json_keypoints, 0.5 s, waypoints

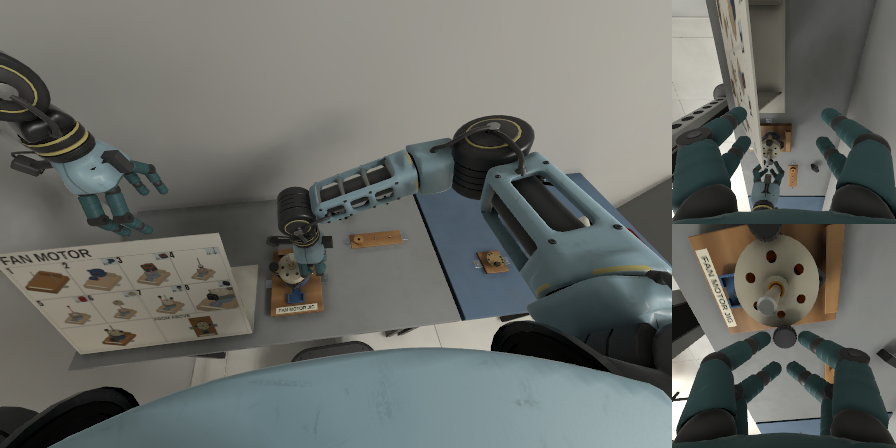R 357 10 909, -1 -8 -100, 99 -17 0, 28, tips 18 -21 131, 19 23 131, -19 10 128, -19 -11 128. L 420 312 1115, 0 0 -100, 100 -3 0, 77, tips 18 47 131, 19 -47 131, -19 -47 131, -19 46 131. Base. Head -8 57. Camera 123 -8 1450, 53 -8 -84, -14 -99 0
{"right": {"points": [359.0, 20.4, 1029.1, 333.6, 14.3, 909.5, 380.7, 6.3, 909.5], "thumb": [18.3, -21.4, 130.9], "index": [18.6, 22.6, 131.3], "middle": [-18.6, 10.4, 128.1], "ring": [-18.6, -10.6, 128.0]}, "left": {"points": [419.7, 312.2, 1234.7, 468.2, 310.7, 1114.7, 371.2, 313.5, 1114.7], "thumb": [18.2, 46.7, 130.7], "index": [18.6, -46.6, 131.2], "middle": [-18.6, -46.5, 131.2], "ring": [-18.6, 46.0, 131.3]}, "base": [0.0, 0.0, 0.000], "head": [-0.139, 0.998]}

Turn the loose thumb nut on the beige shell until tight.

{"right": {"points": [365.9, 23.3, 1029.4, 365.3, 6.2, 909.9, 383.2, 26.3, 909.9], "thumb": [18.3, -17.3, 131.1], "index": [18.6, 15.9, 131.3], "middle": [-18.6, 16.4, 131.2], "ring": [-18.6, -16.3, 131.1]}, "left": {"points": [419.9, 312.3, 1234.7, 468.3, 310.8, 1114.6, 371.4, 313.6, 1114.7], "thumb": [18.2, 46.5, 130.8], "index": [18.6, -46.3, 131.2], "middle": [-18.6, -46.2, 131.2], "ring": [-18.6, 46.0, 131.2]}, "base": [0.1, 0.1, 0.000]}
